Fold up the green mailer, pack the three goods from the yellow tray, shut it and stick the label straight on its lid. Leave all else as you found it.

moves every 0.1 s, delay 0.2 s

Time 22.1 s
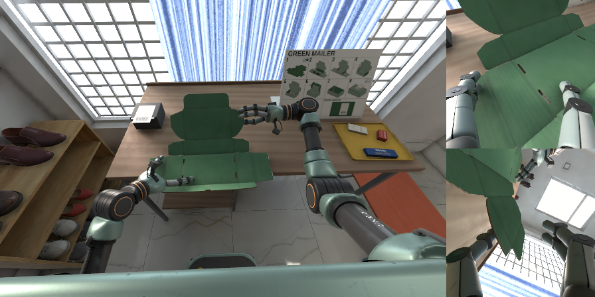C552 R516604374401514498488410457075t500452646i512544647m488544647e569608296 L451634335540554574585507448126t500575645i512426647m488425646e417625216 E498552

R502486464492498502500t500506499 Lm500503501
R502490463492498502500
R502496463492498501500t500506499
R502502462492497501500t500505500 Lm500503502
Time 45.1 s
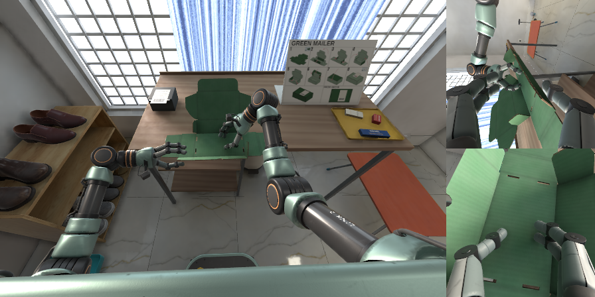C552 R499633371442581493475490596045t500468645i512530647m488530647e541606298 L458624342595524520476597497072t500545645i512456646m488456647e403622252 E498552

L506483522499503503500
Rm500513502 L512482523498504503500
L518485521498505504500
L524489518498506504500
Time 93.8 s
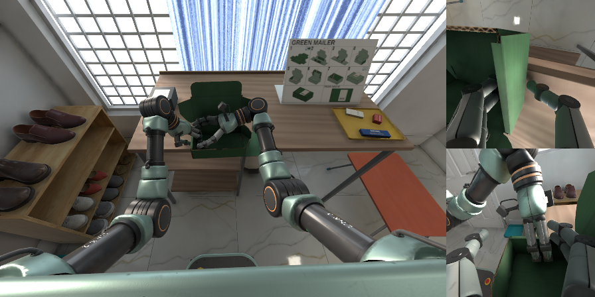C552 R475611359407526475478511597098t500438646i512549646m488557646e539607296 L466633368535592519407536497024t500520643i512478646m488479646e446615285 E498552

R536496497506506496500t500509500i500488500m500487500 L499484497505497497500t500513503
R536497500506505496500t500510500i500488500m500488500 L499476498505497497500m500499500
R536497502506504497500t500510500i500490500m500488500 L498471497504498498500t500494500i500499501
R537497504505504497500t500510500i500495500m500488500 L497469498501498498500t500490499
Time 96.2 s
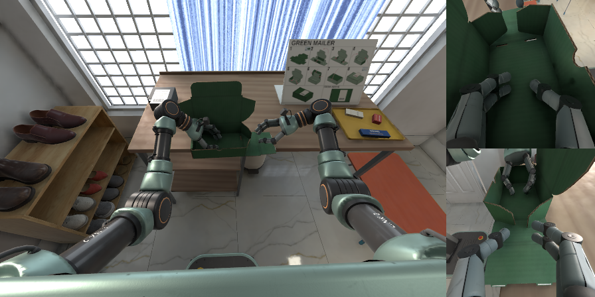C552 R537627372414550495495501600036t500473645i512526647m488526647e577606296 L490633369570571503489515402031t500524645i512476646m488476646e447611290 E498552

Lm500501501
hold
R499499500 Lt500501501
R498499500
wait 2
R499500500
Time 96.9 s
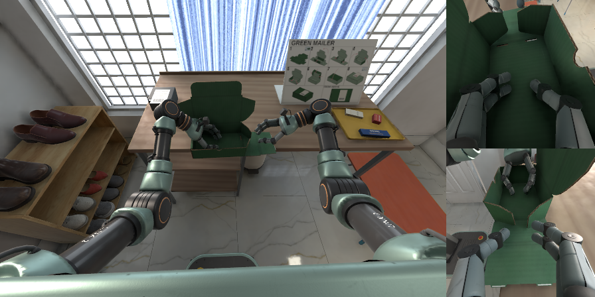C552 R536627372414550495495501600036t500473645i512526647m488526647e576606296 L490633369570571503489515402031t500525645i512476646m488477647e447611290 E498552

R496501499 L500508499
R491502499500501500500
R483504499
R477504499 L500509499m500499500
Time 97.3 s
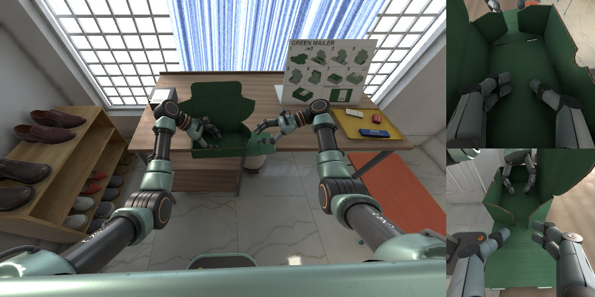C552 R535627372414550495495501600036t500473645i512526647m488526647e576606296 L490633369570571503489515402031t500525645i512476646m488477647e447611290 E498552

R473503499
R472501498
R472500499 Lm500500501
R474500499
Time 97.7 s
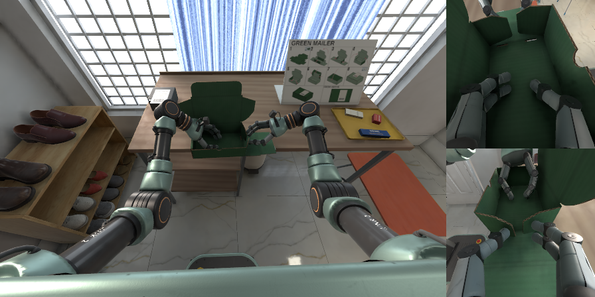C552 R525629371414550496496501600036t500473645i512526646m488526647e571609295 L490633369570571503489515402031t500524645i512476646m488476646e447611290 E498552

R480500499
R487500499
R499500500 Lm500499501
R510500501t500499501
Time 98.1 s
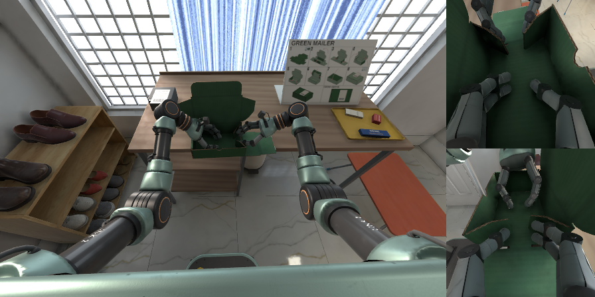C552 R516629371414550496496501600036t500473645i512526646m488526647e564611295 L490633369570571503489515402031t500525645i512476646m488477647e447611290 E498552

R523499499502500500500
R531498495505500500500
R535496484512499501500
R533496474520498501500t500501499
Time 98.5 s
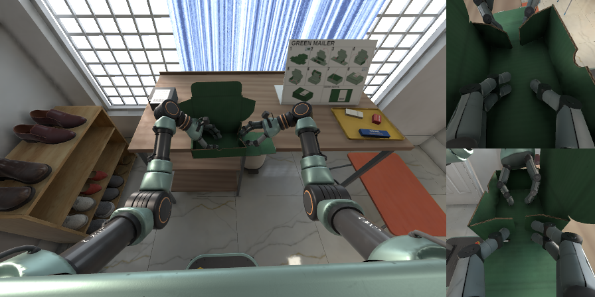C552 R522629370414550497496499600036t500472646i512526646m488526647e567611294 L490633369570571503489515402031t500525645i512476646m488477647e447611290 E498552

R530498463529497502500
R525502457535496503500
R521509458538495504500
R518515464537495505500
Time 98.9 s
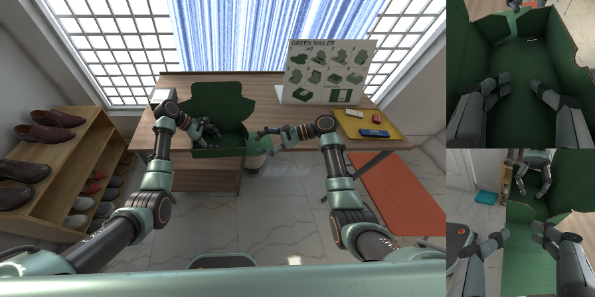C552 R535628358413547511493465593036t500473645i512526646m488526647e582617278 L490633369570571503489515402031t500525645i512476646m488477647e447611290 E498552

R516520473536495505500 Lt500501501m500499501
R514523480535496505500
R512527489533496506500
R511529497532496506500
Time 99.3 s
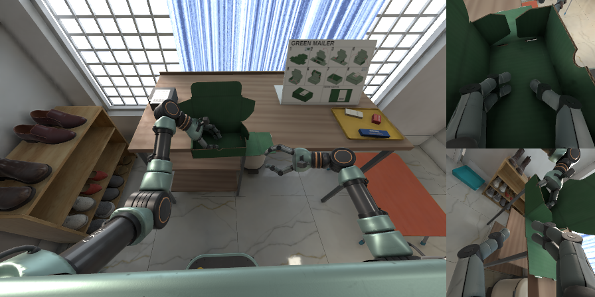C552 R542634344409531527491421561036t500473645i512526646m488526647e599617252 L489633369570571503489515402031t500524645i512476646m488477647e446611291 E498552

R511530505531496505500
R510528515528496505500
R507523523522497504500
R503514528514499502500
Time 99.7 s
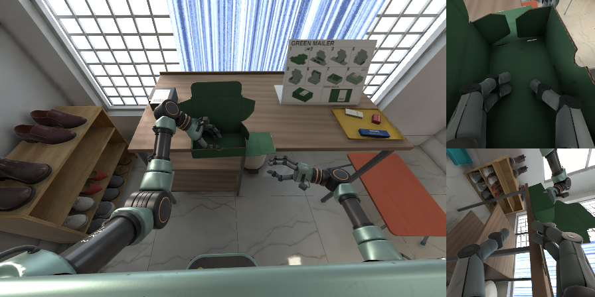C552 R548646344406509532497402519036t500473645i512526646m488526647e596619248 L489633369570571503489515402031t500524646i512476646m488477647e446611291 E498552

R501508527507499501500
R499503520 Lm500498500
R499501513500500499500
hold
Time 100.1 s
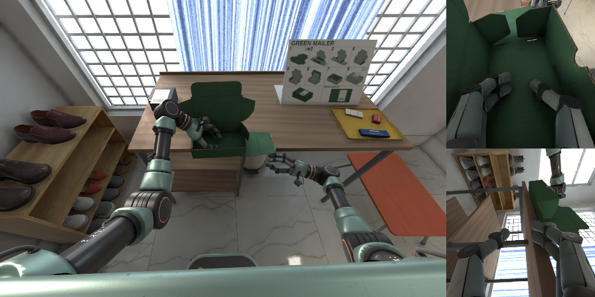C552 R549651355405499530501400500036t500473645i512526646m488526647e587620265 L490633369570571503489515402031t500525646i512476646m488477647e447611291 E498552

R500500502 Lm500498501
Lt500502501
hold
R501500498
R504499494
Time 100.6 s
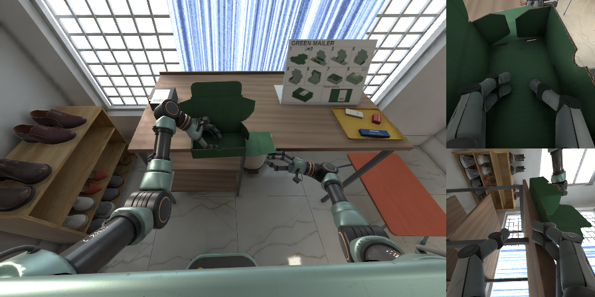C552 R549651357405500530500400500036t500473645i512526646m488526647e586619270 L490633369570571503489515402031t500524645i512476646m488476646e446611291 E498552

R507497488
R509492480500500498500
R507486476499499495500
R499476478499498491500 Lt500502501
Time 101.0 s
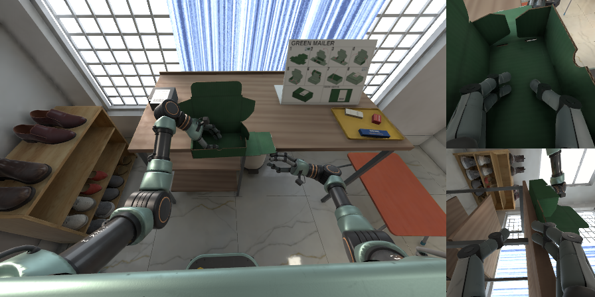C552 R551650354405501530499400501036t500473645i512526646m488526647e588620266 L490633369570571503489515402031t500524645i512476646m488477646e447611291 E498552

R491467485500497489500
R486461495500496488500
R483459507500496488500
R481460520502495489500
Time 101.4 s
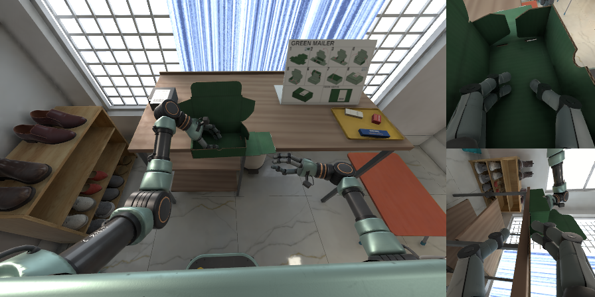C552 R550640346405514527485401501036t500473645i512526646m488526647e597618253 L489633369570571503489515402031t500524645i512476646m488476646e446611291 E498552

R479464530503495491500
R476470539504494493500
R474480544504495495500
R472491547505495496500
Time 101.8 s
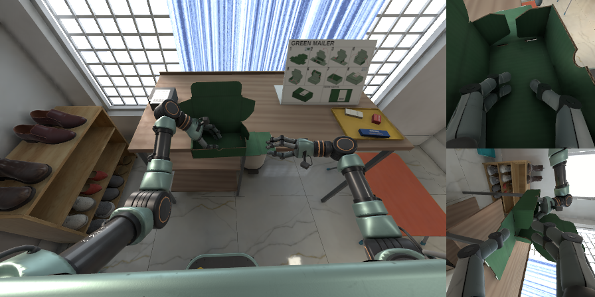C552 R542624355407528521470405497036t500473645i512526646m488526647e597616261 L489633369570571503489515402031t500524645i512476646m488476646e446611291 E498552

R471500542505495497500
R470504531505497498500
R470506520504499498500 Lt500502501
R470504507502501498500
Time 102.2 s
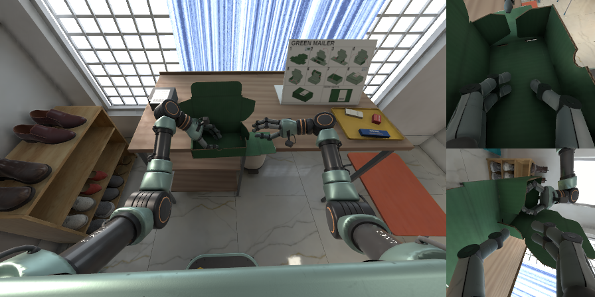C552 R530621373406532516466407488036t500473645i512526646m488526647e580614284 L490633369570571503489515402031t500525645i512476646m488477646e447611290 E498552

R470501499501503497500
R470500499501504496500
R470501504500504495500
R473501510500504496500t500500501
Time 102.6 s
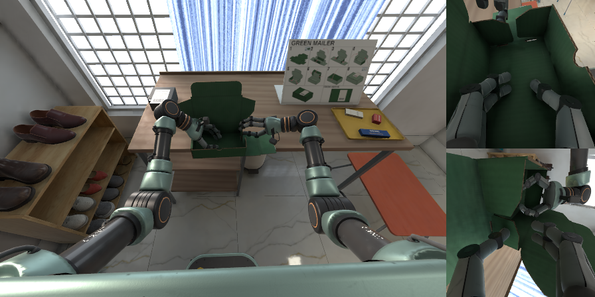C552 R517622376408535519463408485036t500473645i512526646m488526647e570615287 L490633369570571503489515402031t500525645i512476646m488477646e447611290 E498552

R478501514500503496500
R485501512500502497500 Lm500498502
R492501509 Lt500503501
hold
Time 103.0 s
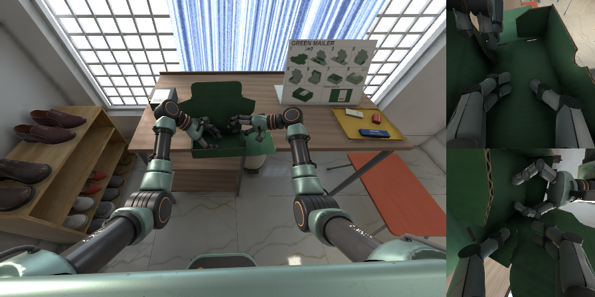C552 R507623380411540523456411487036t500473646i512526646m488526647e560616289 L490633369570571503489515402031t500524645i512476646m488477646e447611290 E498552

R501500500t500499500 L500509498
R505499495500500501500
R513499490500499502500 Lm500497501
R523499487500497504500
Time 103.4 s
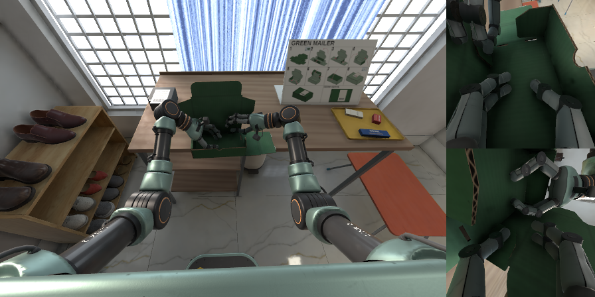C552 R506623381412541524456411488036t500473646i512526646m488526647e558615290 L490633369570571504490515402031t500525646i512476646m488477647e447611290 E498552

R532498487500496505500
R538497488499496505500
R538494487497499504500
R537492478495502502500
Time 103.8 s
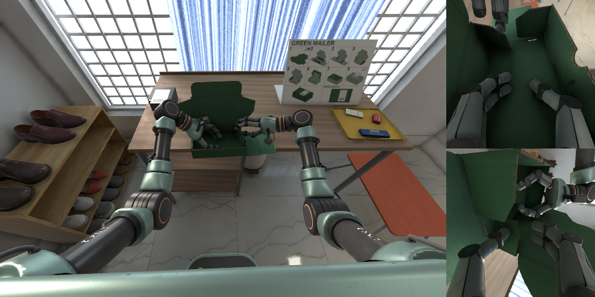C552 R517622376409536520461409486036t500473646i512526646m488526647e567616287 L490633369570571504490515402031t500524645i512476646m488477647e447611290 E498552

R534494468495504501500 Lm500497501
R531499458495505502500
R527506455495506504500
R523516455496506506500
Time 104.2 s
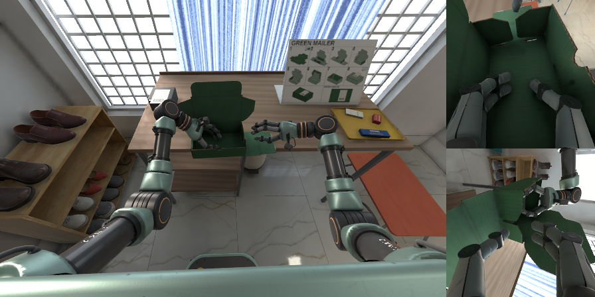C552 R532620365408534521464407493036t500472646i512526646m488526647e582617278 L490633369570571504489515402031t500524645i512476646m488476647e447611290 E498552

R520525460497505508500
R517533469498504510500
R515538479499503511500
R514542490500502513500
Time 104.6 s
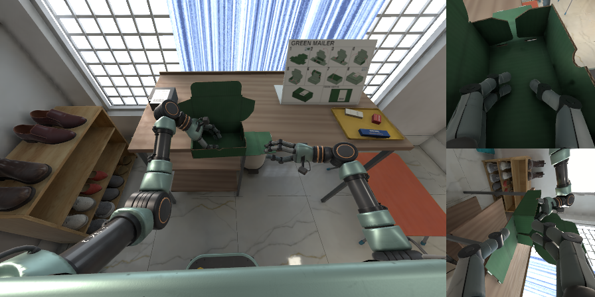C552 R542628347408527527472404501036t500472646i512526646m488526647e599616254 L489633369570571504489515402031t500524645i512476646m488476647e446611290 E498552

R513542502501501514500
R510537514501501512500 Lt500504501
R507529522501500510500
R503518527501500506500
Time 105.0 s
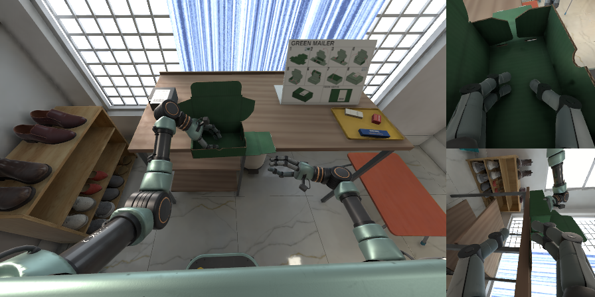C552 R548645345405508530492400501036t500472646i512526646m488526647e596619249 L489633369570571504489515402031t500524645i512476646m488476647e446611291 E498552

R501509528500500503500
R500503521
R499501514 Lm500498501
Lt500504502
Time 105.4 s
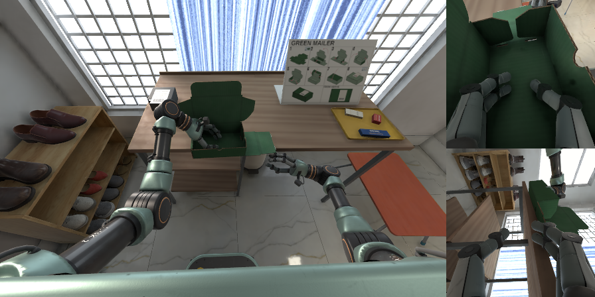C552 R550651355405499530501400500036t500472646i512526646m488526647e587620265 L490633369570571503489515402031t500525645i512476646m488477647e447611290 E498552

hold
hold
hold
R501494501
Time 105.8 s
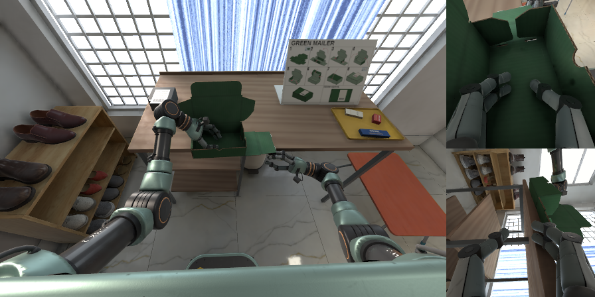C552 R549651357405500530500400500036t500472646i512526646m488526647e586619270 L490633369570571503489515402031t500524646i512476646m488476647e447611290 E498552

R501487501
R500477501
R498470501
R495465503
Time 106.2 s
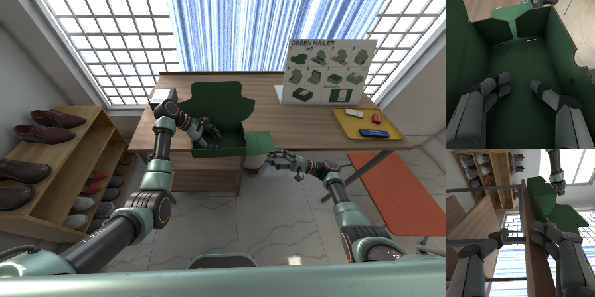C552 R550648358405500530500400501036t500472646i512526646m488526647e587619269 L490633369570571503489515402031t500524646i512476646m488476647e446611290 E498552

R490464505
R485466508
R481468511 Lt500505501
R477473513
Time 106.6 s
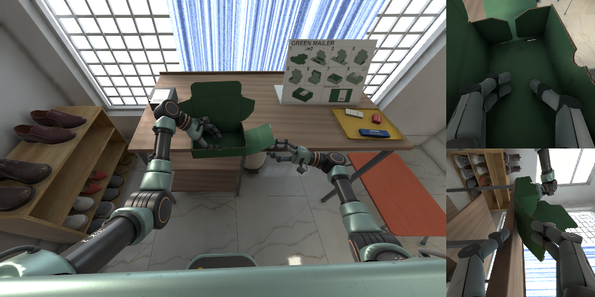C552 R547633359405501530500400501036t500472646i512525646m488526647e590619265 L489633369570571503489515402031t500524646i512476646m488476647e446611290 E498552

R474476514i500502501
R470478514500500498500
R469482514500499495500i500503501
R469486513500498489500
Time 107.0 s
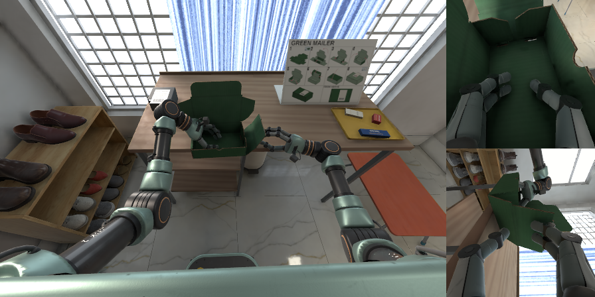C552 R537622365405501530500400501036t500472646i512525646m488526647e587620267 L489633369570571503489515402031t500525645i512476646m488476647e446611290 E498552

R472491510500497484500 L499509498499501501500
R478497507500495479500
R483503504500494476500
R487508502500496474500
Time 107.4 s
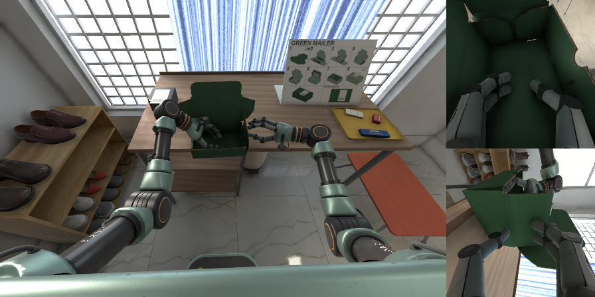C552 R525617370405518526482402500037t500472646i512527647m488526647e579620275 L490633369570571503489515402031t500525645i512476646m488477646e446611290 E498552

R489514500501498473500
R489517499501499472500i500497500
R490516500501500472500i500495499
R491515500500500472500i500493499
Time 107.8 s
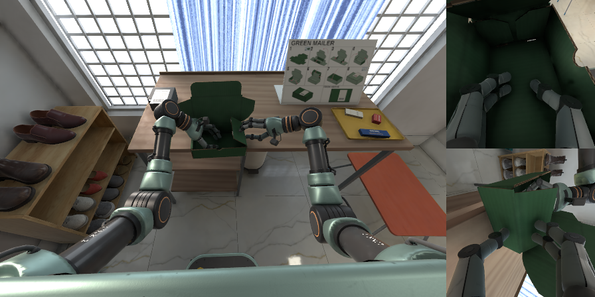C552 R520622370417552522447415497039t500472646i512532648m488526647e570618282 L489633369570571503489515402031t500525645i512476646m488476646e446611291 E498552

R493513500500499473500i500493499
R494513501497497476500i500495499
R495514501495496478500
R496512501495497483500
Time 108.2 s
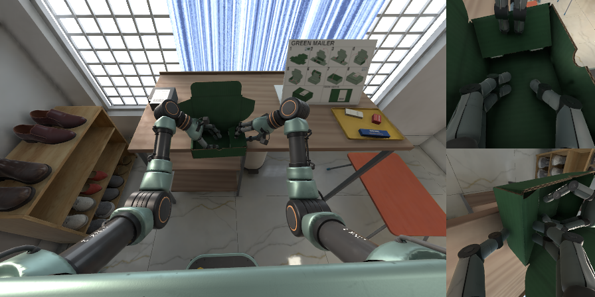C552 R517628370442579521419442496037t500472646i512526646m488526647e555617287 L490633369570571503489515402031t500525645i512476646m488476646e446611291 E498552

R498508500496498489500 Lt500505502
R500505500498499494500
Ri500498501
hold
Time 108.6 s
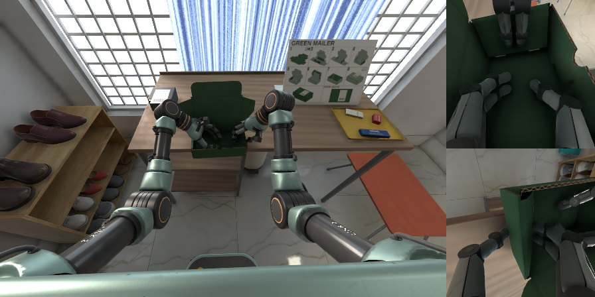C552 R516631370459590513409459496036t500472646i512525646m488526647e544613291 L490633369570571503489515402031t500524645i512476646m488476646e447611290 E498552

hold
R500504500500499496500t500506500i500501501m500495500 Lt500506501
R499504501500499492500i500501500
R500504501500499494500t500503500m500499500
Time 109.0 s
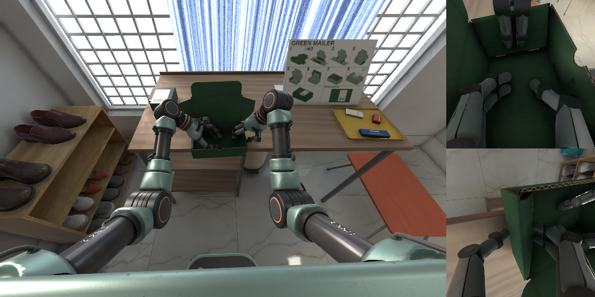C552 R516631370461591513408461496036t500473646i512525647m488526647e543613291 L490633369570571503489515402031t500524646i512476646m488476647e447611291 E498552

R502503501t500508497i500493498m500494498
R504503501500500504500t500516493i500486496m500488496
R504502501500500509500t500521490i500482494m500482494
R504499501500500513500t500518492i500486495m500485495
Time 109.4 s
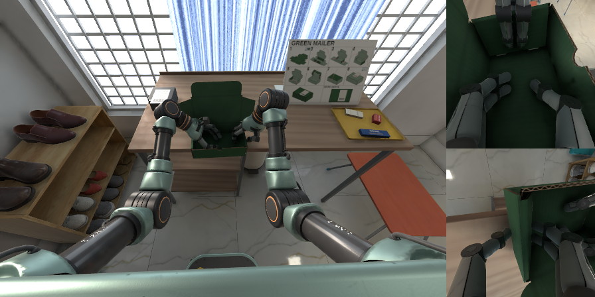C552 R517632370466593513406467495028t500478645i512524646m488523646e540612291 L490633369570571503489515402031t500525645i512476646m488476646e447611290 E498552

R504498501500500514500t500518493i500487496m500486495
R504497500499500514500t500517494m500485495 Lt500505501
R504496500499500513500
R503496501500500509500i500485495m500483494 Lt500504501
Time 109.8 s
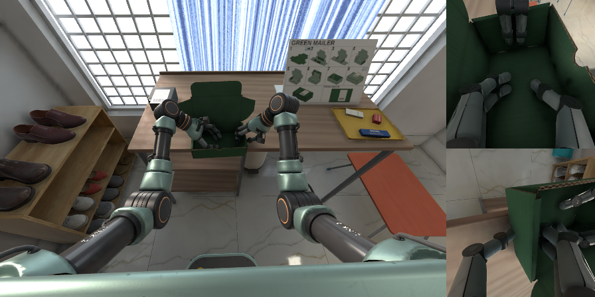C552 R518633370451586512413451496019t500483643i512519646m488520646e548614290 L490633369570571503489515402032t500525645i512476646m488477646e447611290 E498552

R502496501501500505500
Rt500516494i500484494m500481493
R500496500500500499500
R500498501500500495500
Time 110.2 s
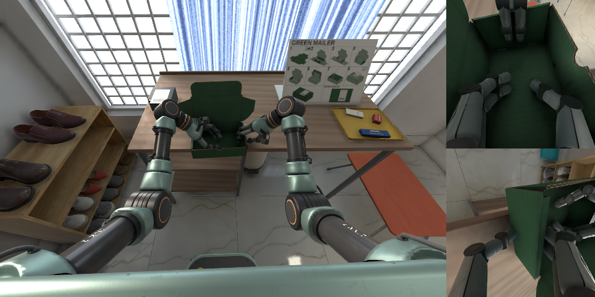C552 R519632370442581512419442496015t500485643i512516646m488518646e554615289 L490633369570571503489515402032t500525645i512476646m488477646e447611290 E498552

R500501501501500493500 Lm500497502
R501503501501500492500
R501505500500500491500t500518493m500483493 Lt500504502
R501507500500500490500
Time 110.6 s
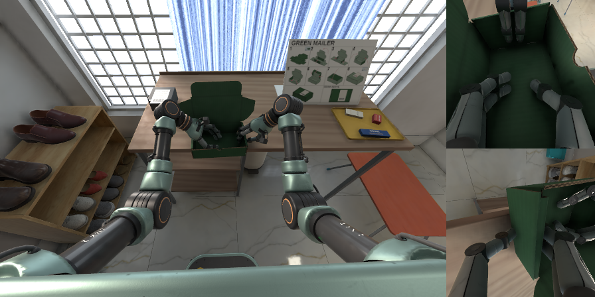C552 R519633370448585513414449495013t500485644i512515645m488516646e552615290 L490633369570571503489515402032t500525645i512476646m488476647e447611290 E498552

R501509500500500490500
R501510500500501492500 L500509499t500504501
R501511500499501494500 Lm500499501
hold
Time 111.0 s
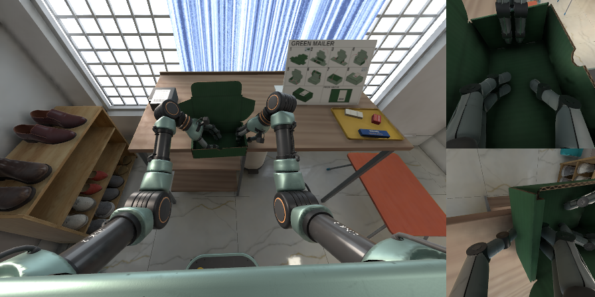C552 R519633371460590514409460494012t500486644i512515645m488516645e546614291 L490633369570571503489515402031t500524646i512476646m488476647e447611291 E498552

R502511500498500498500
hold
Lm500499500
R501510500t500517491i500486496m500485495
R499505500498500501500
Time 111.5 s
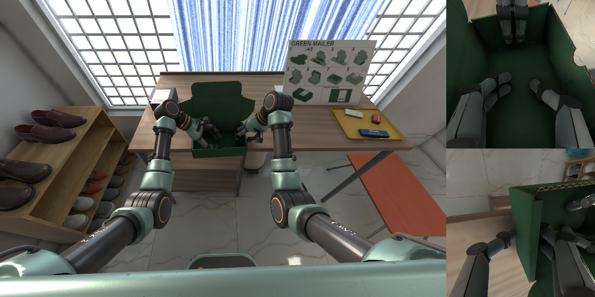C552 R519633371463592514407463494012t500486644i512515644m488516645e544613292 L490633370570571503489515402031t500524646i512476646m488476647e447611291 E498552

R498500500498500505500 Lt500505501m500500501
R499499500499500509500
R501499500499500512500 Lm500500501
R502498499499500513500
R502497500499500513500
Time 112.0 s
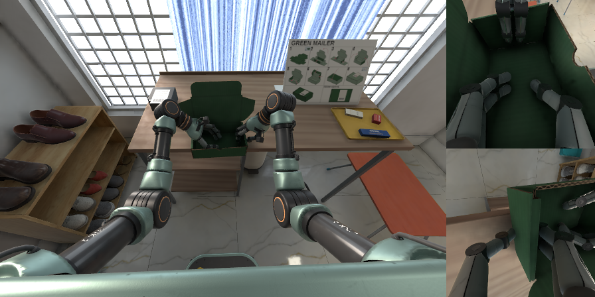C552 R518632371457589513410457495012t500485644i512513645m488515645e546613291 L490633369570571503489515402032t500525645i512476646m488477646e447611291 E498552

R502497500499500509500 Lt500503501
R501497500500500505500
Rt500520491m500486494
Lt500502501
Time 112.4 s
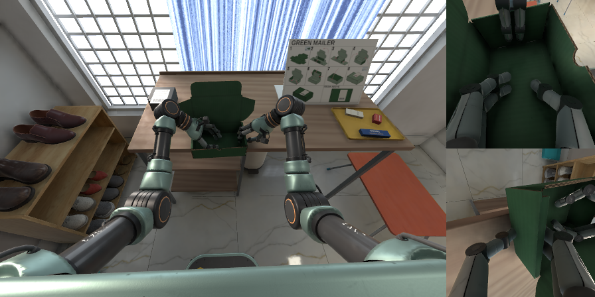C552 R519632370443581511418443496011t500485644i512512645m488514646e554615290 L490633369570571503489515402032t500525645i512476646m488477646e446611290 E498552

hold
Lm500498501
hold
R500499499500500496500 Lt500502501
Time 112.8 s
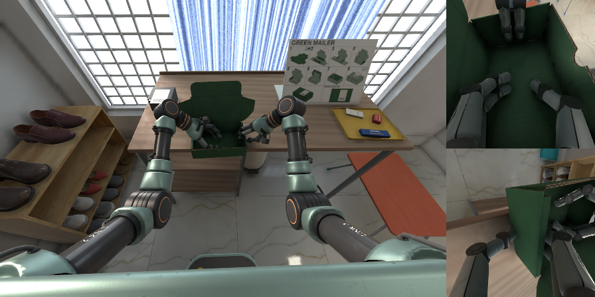C552 R519632370442581512419442496009t500486644i512511645m488513645e555615290 L490633369570571503489515402032t500525645i512476646m488477646e447611290 E498552

R499501500501500492500
R499503500501500490500 Lt500502501
R499505500500500490500
R499507500500500490500
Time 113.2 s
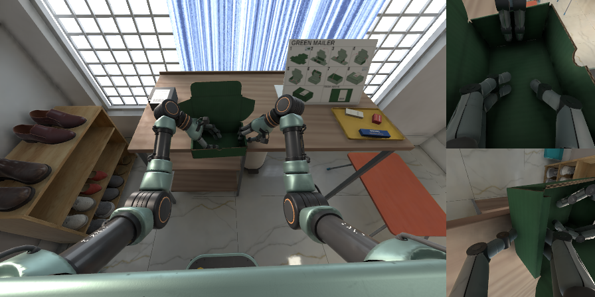C552 R519632370447584512415447495008t500487644i512511645m488513645e552615290 L490633369570571503489515402032t500525645i512476646m488476646e447611290 E498552

R500509500500500490500
R500510499499501492500 Lm500500501
R500510499499501494500i500489496m500487496
hold
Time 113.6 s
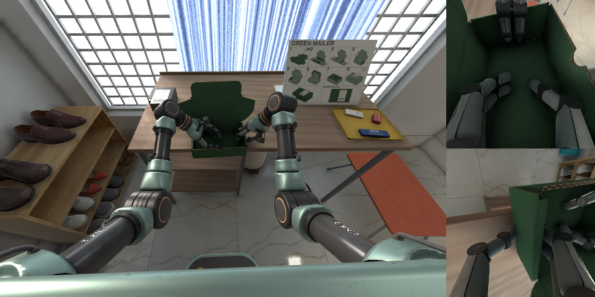C552 R519633371459590514409459494007t500488644i512511644m488512644e546614291 L490633369570571503489515402031t500524645i512476646m488475647e447611291 E498552

Lm500501501
R501510499498500499500
hold
Lt500508501i500496500m500496501
L500506499t500518501i500487500m500486501
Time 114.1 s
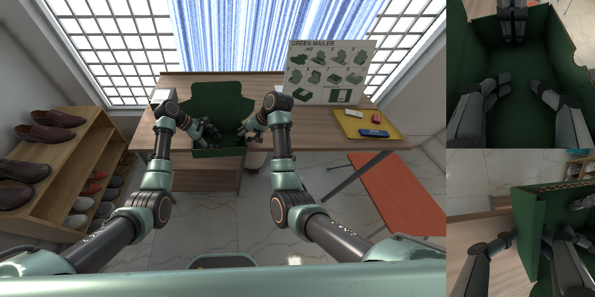C552 R519633371463592514407464495006t500488643i512511644m488512645e544613291 L490633370570571503489515402031t500524645i512476646m488476647e447611291 E498552

L500504498t500530499i500480500m500476500
L500498498t500541498i500475500m500467499
L500492497t500543496i500478500m500476498
L501486498500499500500t500536494m500484498
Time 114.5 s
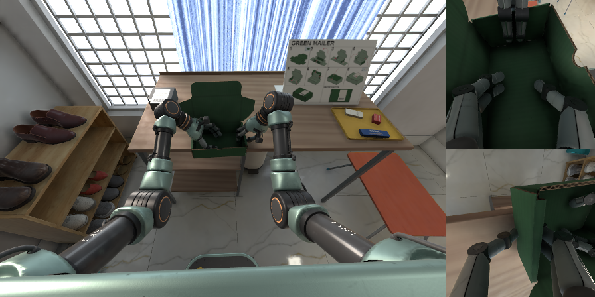C552 R519633371463592514407464495006t500489643i512511644m488512645e544613291 L490633369570571503489514402060t500537645i512461647m488459648e447611291 E498552

L503480498499498498500t500524494m500486498
L504476496497498497500m500484498
R500509498 L506475494495497496500t500521494m500483497
L507475493494496495500m500482496
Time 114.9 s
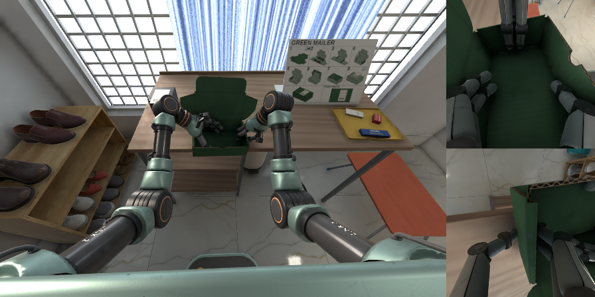C552 R519633371463592514407464495005t500489643i512510644m488512645e544613291 L490627368570571503491513401096t500560645i512444647m488451648e447611290 E498552

L507475493493496493500m500482495
L508476492493496491500t500520494m500483494
L509477492493497490500t500503499i500502500m500492497
L509480491493497490500t500495500i500505500m500500499
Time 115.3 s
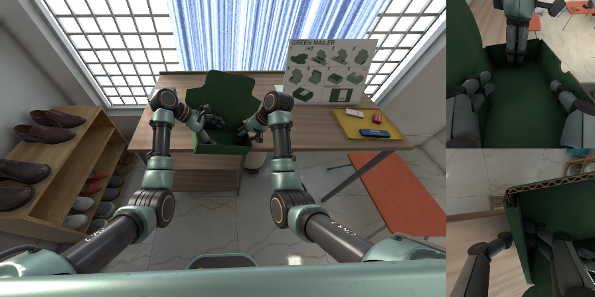C552 R519633371463592514407463494005t500489643i512509643m488512644e544613290 L494618366575566503498506400098t500559646i512444647m488445648e449610290 E498552

L509484492494498489500t500490501i500508501m500506501
L510489493495498489500t500492501i500505501m500507501
Rt500516493i500490497m500486495 L511494495495498489500t500506499i500495499m500499499
L512497497496499490500t500508499i500493499
